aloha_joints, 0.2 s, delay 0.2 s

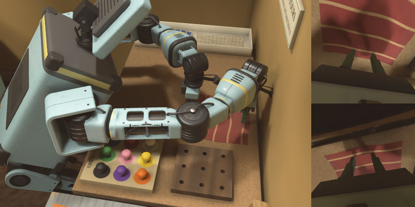R joints 127 24 -85 57 89 -95 59, 678 -215 833, 0 1 -100, -43 -90 -1, 46. L joints 131 -8 -90 70 95 -91 52, 503 -121 833, 0 -1 -100, -45 -89 1, 46. Torso joints 266. Base. Camera 113 -1002 1730, 20 71 -67, 96 -27 -1
[2.286, -0.142, -1.568, 1.225, 1.658, -1.583, 0.902, 0.42, 2.221, 0.415, -1.484, 0.991, 1.546, -1.656, 1.025, 0.42, 0.266, 0.000, 0.000, 0.000]

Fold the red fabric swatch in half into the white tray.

[2.271, -0.137, -1.600, 1.233, 1.650, -1.551, 0.902, 0.42, 2.212, 0.407, -1.526, 0.973, 1.570, -1.619, 1.025, 0.42, 0.266, 0.000, 0.000, 0.000]
